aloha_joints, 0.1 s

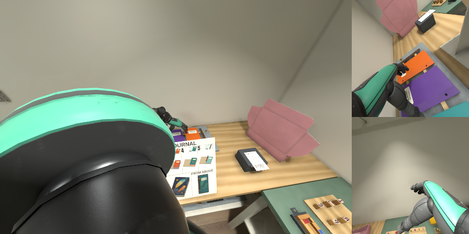R joints 81 110 -34 117 94 -62 75, 380 -427 720, 67 43 -60, 67 -71 24, 96, tips 15 -12 123, 21 106 124, 4 106 125, -13 107 122, -28 104 102. L joints -25 63 11 77 102 -43 -58, 356 555 96, 1 0 -100, -94 35 -1, 96, tips 15 22 118, 21 -113 120, 4 -114 121, -13 -113 119, -28 -108 99. Torso joints 421. Base. Head 58 38. Camera 48 73 693, 42 67 -62, 85 -53 0
[-0.440, 1.102, 0.186, 1.336, 1.787, -0.745, -1.012, 1.00, 0.015, 0.022, 0.118, 0.021, -0.113, 0.120, 0.004, -0.114, 0.121, -0.013, -0.113, 0.119, -0.028, -0.108, 0.099, 1.413, 1.920, -0.597, 2.039, 1.638, -1.088, 1.306, 1.00, 0.015, -0.012, 0.123, 0.021, 0.106, 0.124, 0.004, 0.106, 0.125, -0.013, 0.107, 0.122, -0.028, 0.104, 0.102, 0.421, 0.000, 0.000, 0.000, 1.011, 0.663]

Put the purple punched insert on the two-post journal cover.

[-0.384, 1.074, 0.139, 1.294, 1.778, -0.743, -1.044, 1.00, 0.015, 0.018, 0.120, 0.021, -0.110, 0.122, 0.004, -0.111, 0.123, -0.013, -0.112, 0.119, -0.028, -0.108, 0.100, 1.413, 1.920, -0.597, 2.039, 1.638, -1.088, 1.306, 1.00, 0.015, -0.012, 0.123, 0.021, 0.106, 0.124, 0.004, 0.106, 0.125, -0.013, 0.107, 0.122, -0.028, 0.104, 0.102, 0.421, 0.000, 0.000, 0.000, 1.009, 0.662]
